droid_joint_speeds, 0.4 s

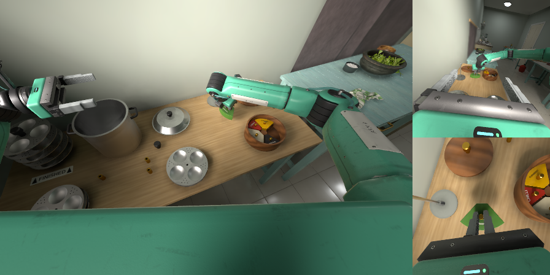R joints 74 22 -88 85 -131 95 110, 689 -128 91, 33 -35 -88, -72 -69 0, 12. L joints 0 56 18 119 130 -59 128, 488 318 363, 37 -92 -7, -93 -37 -1, 110. Torso joints 619. Camera 127 0 638, 57 -2 -82, -3 -100 0

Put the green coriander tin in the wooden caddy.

[0.12, 0.60, -0.09, 0.63, 0.04, -0.59, -1.03, 1.00, 0.00, 0.00, 0.00, -0.01, 0.00, 0.00, -0.01, 0.00, 0.002]
